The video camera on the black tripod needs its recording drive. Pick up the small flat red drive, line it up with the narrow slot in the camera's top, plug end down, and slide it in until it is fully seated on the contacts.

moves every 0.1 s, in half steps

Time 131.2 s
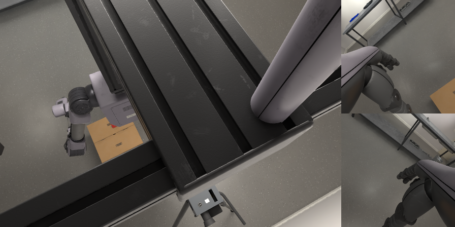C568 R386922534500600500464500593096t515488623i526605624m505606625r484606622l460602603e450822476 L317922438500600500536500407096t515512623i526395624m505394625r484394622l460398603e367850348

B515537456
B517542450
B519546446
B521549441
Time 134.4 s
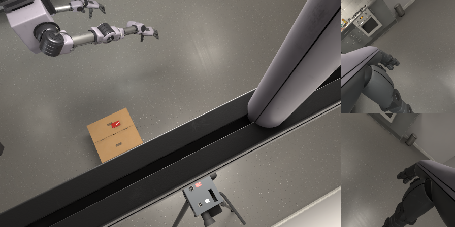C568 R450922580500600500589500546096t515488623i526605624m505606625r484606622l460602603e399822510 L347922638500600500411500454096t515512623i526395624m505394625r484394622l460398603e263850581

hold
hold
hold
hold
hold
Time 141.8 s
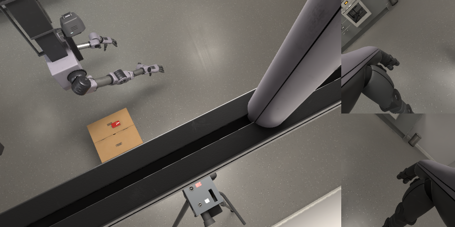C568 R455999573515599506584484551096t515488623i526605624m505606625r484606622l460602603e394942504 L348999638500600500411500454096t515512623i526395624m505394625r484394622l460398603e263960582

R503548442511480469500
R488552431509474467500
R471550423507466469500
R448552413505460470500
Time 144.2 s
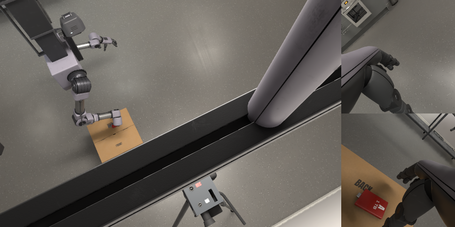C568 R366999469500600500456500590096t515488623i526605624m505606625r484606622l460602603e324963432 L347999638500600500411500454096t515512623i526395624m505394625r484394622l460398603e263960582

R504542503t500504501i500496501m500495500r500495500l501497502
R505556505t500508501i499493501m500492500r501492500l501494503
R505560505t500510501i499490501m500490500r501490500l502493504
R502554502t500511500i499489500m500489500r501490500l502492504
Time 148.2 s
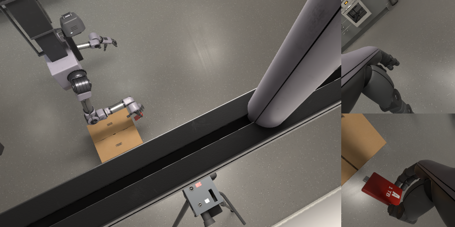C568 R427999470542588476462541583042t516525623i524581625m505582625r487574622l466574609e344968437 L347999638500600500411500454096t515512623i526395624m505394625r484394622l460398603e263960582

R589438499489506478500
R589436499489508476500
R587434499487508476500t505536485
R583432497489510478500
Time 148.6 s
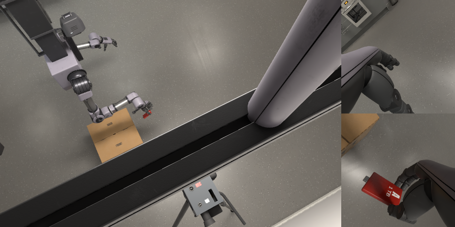C568 R447999469554577467475552581042t516525623i524581625m505582625r487574622l466574609e353969440 L347999638500600500411500454096t515512623i526395624m505394625r484394622l460398603e263960582

R581428496489510478500
R580428496489510478500
R577424498489510478500
R575422497491512478500t504535486i498476495m500485497
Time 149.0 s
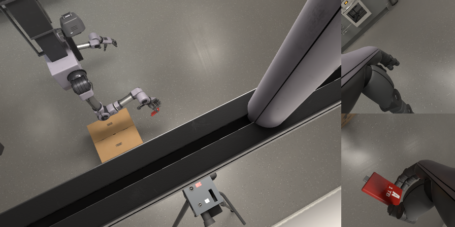C568 R464999468562566457490561579042t516525624i524581625m505582625r487574622l466574609e363969445 L347999638500600500411500454096t515512623i526395624m505394625r484394622l460398603e263960582

R574420495491514476500
R570418492491514476500
R566416494493514479500
R564414494493514479500
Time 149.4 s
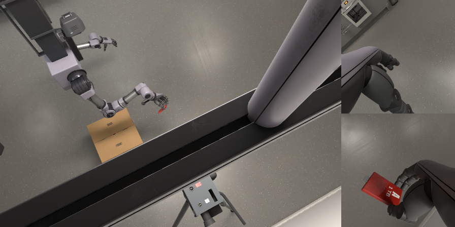C568 R479987466566553447508565575042t516525624i524581625m505582625r487574622l466574609e374967450 L347999638500600500411500454096t515512623i526395624m505394625r484394622l460398603e263960582

R560410493493516479500
R560406493493516479500
R556406492493516479500
R552404492493518479500
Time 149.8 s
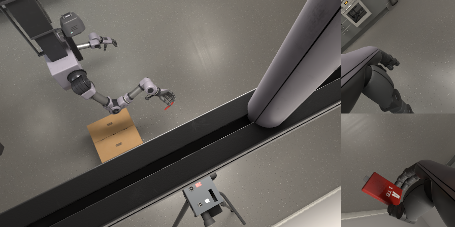C568 R491967464567540437527566570042t516525624i524581625m505582625r487574622l466574609e385963455 L347999638500600500411500454096t515512623i526395624m505394625r484394622l460398603e263960582

R550402491495520479500
R546402491497518481500
R544398490497518481500
R540396490497520479500
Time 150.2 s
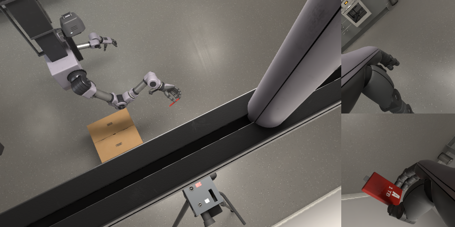C568 R500945461562529427546562564042t516525624i524581625m505582625r487574622l466574609e396957462 L347999638500600500411500454096t515512623i526395624m505394625r484394622l460398603e263960582

R536394491497520479500
R532396491499520482500
R528394490498520484500
R526392492499520482500
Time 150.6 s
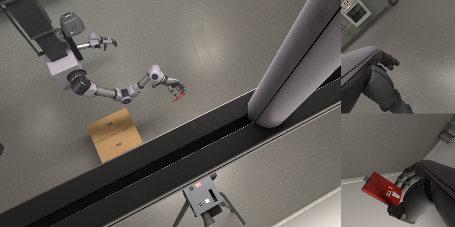C568 R507922458553521418562556555042t516525624i524581625m505582625r487574622l466574609e408947469 L347999638500600500411500454096t515512623i526395624m505394625r484394622l460398603e263960582

R521394493499520482500
R517390493500520484500
R513392492500520486500
R509390491500520484500
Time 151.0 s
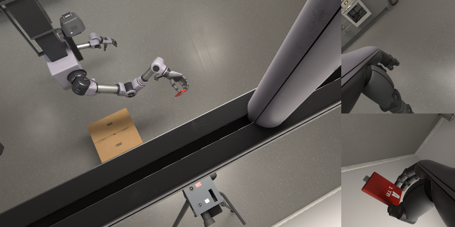C568 R510899456543515411576548544042t516525624i524581625m505582625r487574622l466574609e418934475 L347999638500600500411500454096t515512623i526395624m505394625r484394622l460398603e263960582

R505390493500520484500
R501390492502518486500
R497390493502518486500
R493390493500518486500
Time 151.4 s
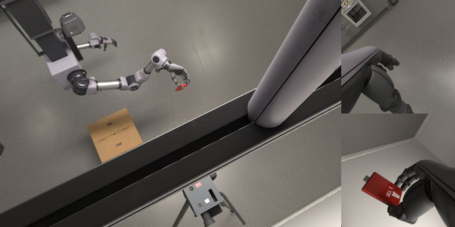C568 R509875455531513406586538534042t516525624i524581625m505582625r487574622l466574609e425919481 L347999638500600500411500454096t515512623i526395624m505394625r484394622l460398603e263960582

R489390492500518488500
R485390492502516488500
R481390493502514488500
R477390492502516488500
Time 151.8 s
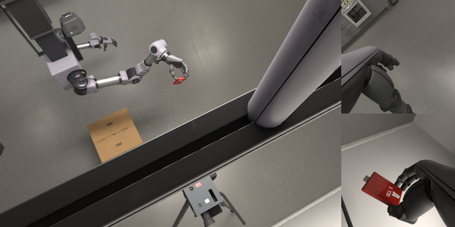C568 R505851453521512403592530523042t516525624i524581625m505582625r487574622l466574609e429901485 L348999638500600500411500454096t515512623i526395624m505394625r484394622l460398603e263960582

R475396494500516488500
R471392494500514488500t503535486m500485496
R467396491500512490500
R463394490500514490500
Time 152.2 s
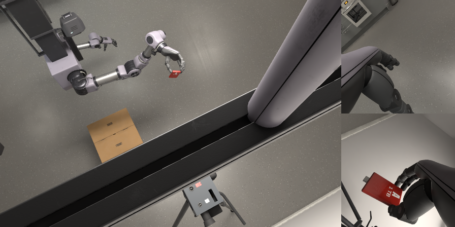C568 R498829451511511401597522513042t515525623i524581625m505582625r487574622l466574609e430884488 L347999638500600500411500454096t515512623i526395624m505394625r484394622l460398603e263960582

R461400490500512490500
R455400489500512490500
R453404489499512492500
R453408489499510492500
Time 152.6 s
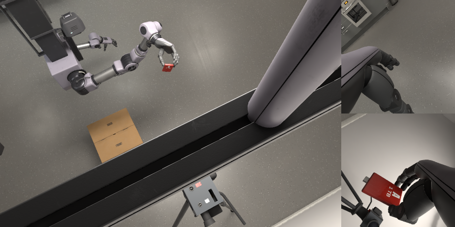C568 R488808449502510401599516504042t515525623i524581625m505582625r487574622l466574609e428867489 L347999638500600500411500454096t515512623i526395624m505394625r484394622l460398603e263960582

R457422487499508492500
R465442491499508494500
R481468495
hold
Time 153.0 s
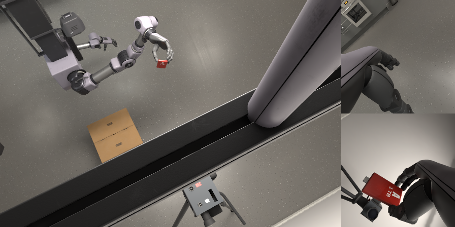C568 R482798447499510401599512500042t515525623i524581625m505582625r487574622l466574609e425856488 L347999638500600500411500454096t515512623i526395624m505394625r484394622l460398603e263960582

hold
R500500500
hold
B502499499
B506497497
B512495494
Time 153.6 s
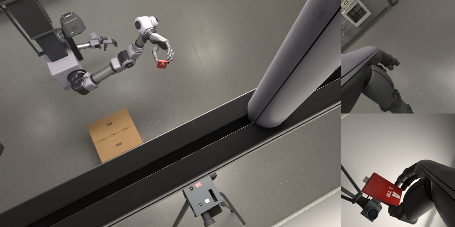C568 R483798446498510400599512500042t515525623i524581625m505582625r487574622l466574609e426856488 L348999638500600500411500454096t515512623i526395624m505394625r484394622l460398603e264960582

B517494491
B521492488
B526490486
Rt506535486 B530488484
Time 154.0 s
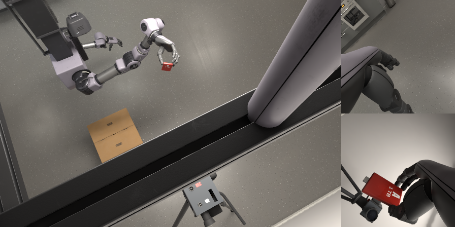C568 R490798442495510401599512496042t515525623i524581625m505582625r487574622l466574609e435856485 L362999638500600500410500457096t515512623i526395624m505394625r484394622l460398603e276960585

B534486482
B538485479
B542483477
B546481475
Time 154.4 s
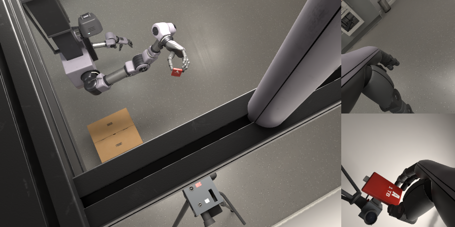C568 R503798433489510401599512490042t516525624i524581625m505582625r487574622l466574609e450856480 L387999636500600500407500463096t515512623i526395624m505394625r484394622l460398603e298960588

B549480474
B552479472
B555477470
B560475468
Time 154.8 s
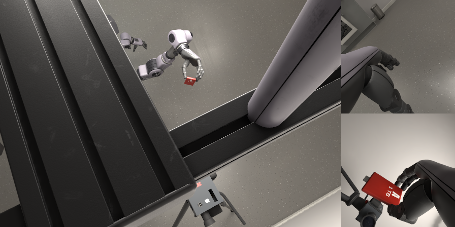C568 R520798419481510402598513482042t516525624i524581625m505582625r487574622l466574609e472856470 L422999631500600500404500471096t515512623i526395624m505394625r484394622l460398603e330960591

B561475467
B564474465
B564473465
B566472464
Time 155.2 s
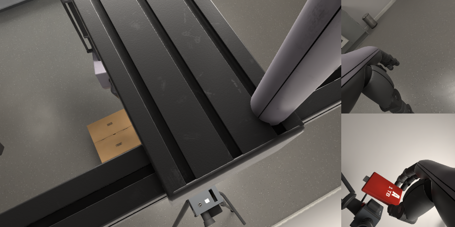C568 R540798401471510405595512472042t516525624i524581625m505582625r487574622l466574609e497856456 L464999622500600500402500480096t515512623i526395624m505394625r484394622l460398603e367960591

B568471463
B569471462
B570471462
B571470462
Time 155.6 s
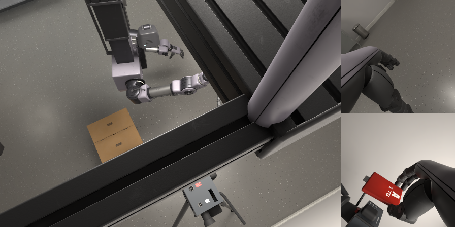C568 R559798378461510409592512462042t516525624i524581625m505582625r487574622l466574609e522856438 L508999606500600500400500491096t515512623i526395624m505394625r484394622l460398603e408960586

Rt503535486 B571470462
B571470461
B571470461
B569471462
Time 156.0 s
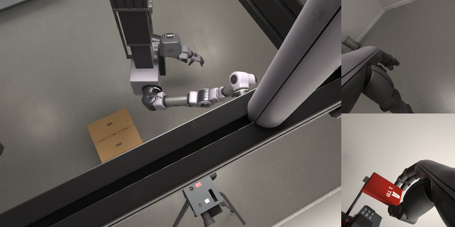C568 R576798353450510414587512452042t515525623i524581625m505582625r487574622l466574609e546856417 L551999585500600500400500503096t515512623i526395624m505394625r484394622l460398603e450960577

B567472464
B565473465
B564473465
B561474466
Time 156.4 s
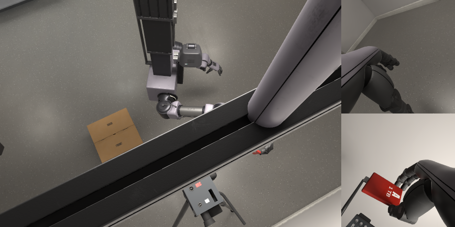C568 R589798328442510419581512443042t515525623i524581625m505582625r487574622l466574609e566856394 L589999561500600500401500514096t515512623i526395624m505394625r484394622l460398603e488960564

B560475468
B558476469
B554478471
B552479472
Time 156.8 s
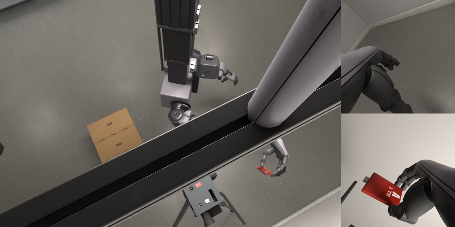C568 R598798305434510425575512435042t515525623i524581625m505582625r487574622l466574609e581856373 L620999537500600500403500523096t515512623i526395624m505394625r484394622l460398603e519960549

B547481474
B544482476
B540484478
B535486481
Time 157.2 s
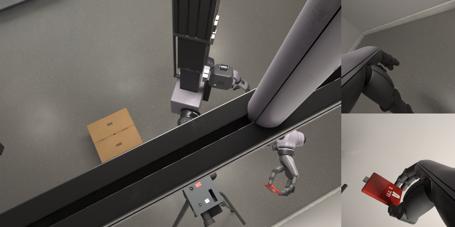C568 R604797286429510430570512430042t515525623i524581625m505582625r487574622l466574609e592856356 L642999516500600500404500530096t515512623i526395624m505394625r484394622l460398603e542960536

B532488483
B528489485
B523491488
B518493490
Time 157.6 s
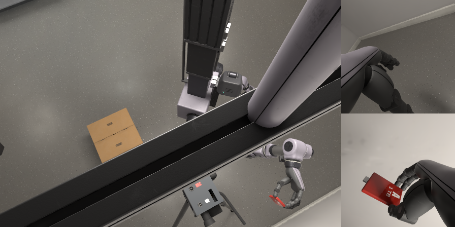C568 R606797275426510433567512427042t515525623i524581625m505582625r487574622l466574609e598856345 L656999503500600500406500534096t515512623i526395624m505394625r484394622l460398603e557960527

B514495493
B509496495
hold
hold
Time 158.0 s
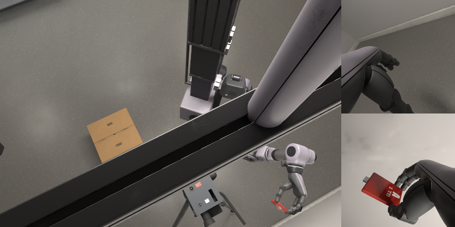C568 R607797270425510435566512426042t515525623i524581625m505582625r487574622l466574609e600856341 L660999498500600500406500535096t515512623i526395624m505394625r484394622l460398603e561960524

hold
hold
hold
hold
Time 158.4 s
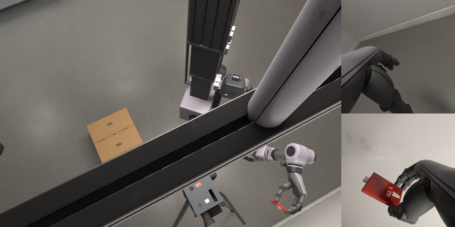C568 R607798271425510435566512426042t515525623i524581625m505582625r487574622l466574609e599856341 L659999498500600500406500535096t515512623i526395624m505394625r484394622l460398603e561960524

hold
hold
hold
R489474508498502498500
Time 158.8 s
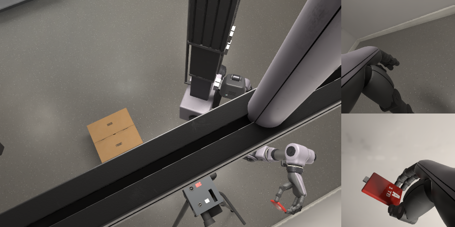C568 R607798271425510435566512426042t515525623i524581625m505582625r487574622l466574609e599856341 L659999498500600500406500535096t515512623i526395624m505394625r484394622l460398603e561960524

R473448518494506497500
R459426528492508497500
R452416533490510497500
R444410538491510495500
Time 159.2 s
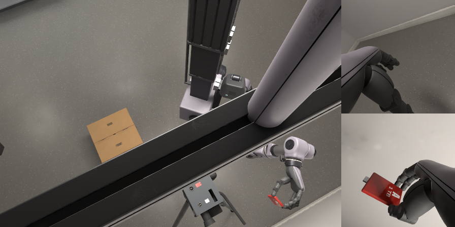C568 R599783276422509438562507422042t515525623i524581625m505582625r487574622l466574609e595845344 L659999498500600500406500535096t515512623i526395624m505394625r484394622l460398603e561960524

R440414535490510497500
R434416536490510497500t506535486m499484496
R432422534490510498500
R426424533490510498500
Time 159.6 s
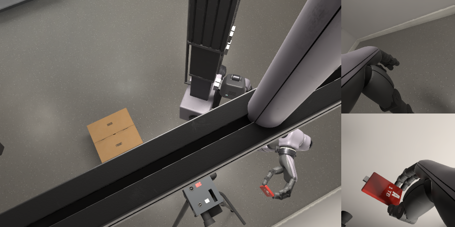C568 R585766284417507444556500417042t517524624i524581625m505582625r487574622l466574609e588831348 L659999498500600500406500535096t515512623i526395624m505394625r484394622l460398603e561960524

R423428531490510498500
R415434524490510500500
R408442516492510501500
R402452503494508501500
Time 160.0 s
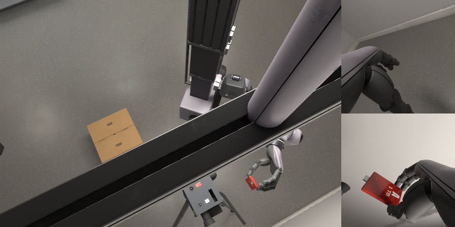C568 R567751290414504450550494414042t517524624i524581625m505582625r487574622l466574609e579822349 L659999498500600500406500535096t515512623i526395624m505394625r484394622l460398603e561960524

R400464491495508503500t503536486
R402480477497506504500
R408492468499504504500
R424502468
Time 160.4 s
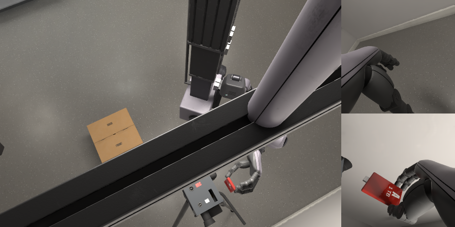C568 R546746286412501453547493412042t516524624i524580625m505582625r487574622l466574609e573820344 L659999498500600500406500535096t515512623i526395624m505394625r484394622l460398603e561960524

R439508473500502502500
R459518480500502502500
R474526486
R487530494
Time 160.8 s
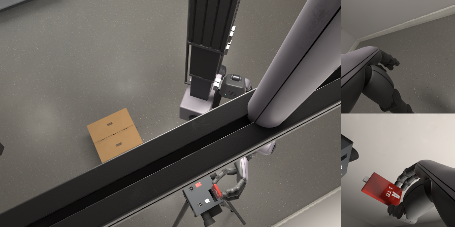C568 R536750281411500454546494411042t516524624i524580625m505582625r487574622l466574609e574824338 L659999498500600500406500535096t515512623i526395624m505394625r484394622l460398603e561960524

R496528497
R500518500
hold
hold
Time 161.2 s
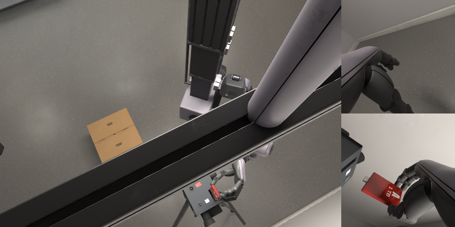C568 R536754281411500454546494411042t516524624i524580625m505582625r487574622l466574609e577828336 L659999498500600500406500535096t515512623i526395624m505394625r484394622l460398603e561960524

hold
R504512499502502500500
R507526497
R507532497
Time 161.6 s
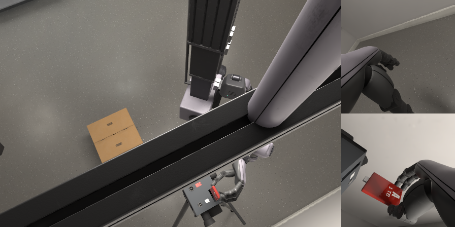C568 R537757281411500455545495411042t516524624i524580625m505582625r487574622l466574609e578831335 L659999498500600500406500535096t515512623i526395624m505394625r484394622l460398603e561960524

R502530498
R500524500
R500520500
R500512500t504535486i498477496
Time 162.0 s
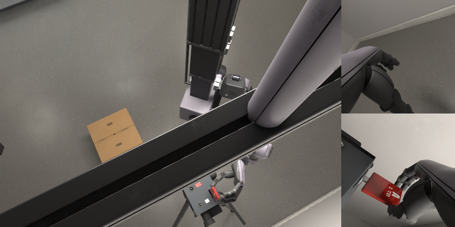C568 R537762281411500455545495411042t516524624i524580625m505582625r487574622l466574609e581836332 L659999498500600500406500535096t515512623i526395624m505394625r484394622l460398603e561960524

hold
hold
hold
R498508500
R498516502502500498500
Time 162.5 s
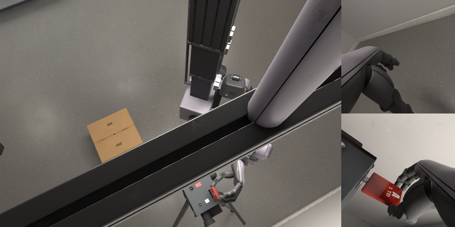C568 R537763281411500455545495411042t516524624i524580625m505582625r487574622l466574609e582837332 L659999498500600500406500535096t515512623i526395624m505394625r484394622l460398603e561960524

R500520500
R500516500
R500510500
hold
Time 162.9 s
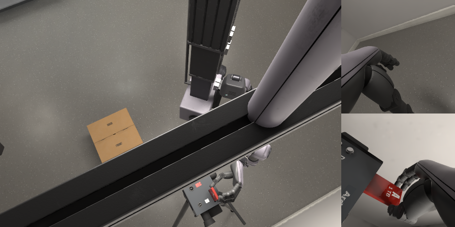C568 R536766281411501455545495411042t516524624i524580625m505582625r487574622l466574609e583839331 L659999498500600500406500535096t515512623i526395624m505394625r484394622l460398603e561960524

hold
R502512500
R502522500
R500528500
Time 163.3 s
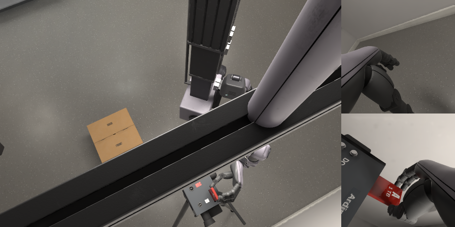C568 R537769281411501455545495411042t516524624i524580625m505582625r487574622l466574609e584842330 L659999498500600500406500535096t515512623i526395624m505394625r484394622l460398603e561960524

R498528500
R500526500
R500522500
R500520500
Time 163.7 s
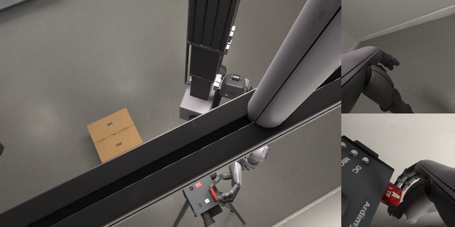C568 R537774281411501455545495411042t516524624i524580625m505582625r487574622l466574609e586847327 L659999498500600500406500535096t515512623i526395624m505394625r484394622l460398603e561960524

R500516500
R500512500
R500510500
hold
